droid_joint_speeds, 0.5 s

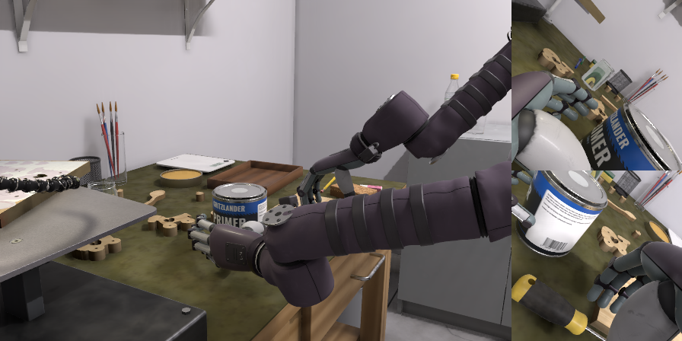R joints -88 79 -36 92 -30 22 100, 481 313 57, 10 0 -100, 100 -1 10, 48, tips 15 11 140, 21 73 141, 4 73 140, -12 74 136, -27 77 121. L joints -87 -78 -105 82 10 35 -26, 594 468 74, 46 -88 -11, -88 -47 0, 114, tips 15 24 137, 21 -109 141, 4 -109 140, -13 -110 136, -28 -111 118. Torso joints 476. Camera 140 1182 391, 49 -84 -25, -86 -50 0

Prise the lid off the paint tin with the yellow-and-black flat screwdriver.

[0.09, 0.17, 0.07, -0.25, -0.03, 0.08, 0.02, 0.58, 0.000, 0.000, 0.000, 0.000, 0.000, 0.000, 0.000, 0.000, 0.000, 0.000, 0.000, 0.000, 0.000, 0.000, 0.000, -0.10, -0.03, -0.05, 0.09, 0.12, -0.18, -0.14, 0.00, 0.000, 0.000, 0.000, 0.000, 0.000, 0.000, 0.000, 0.000, 0.000, 0.000, 0.000, 0.000, 0.000, 0.000, 0.000, -0.002]
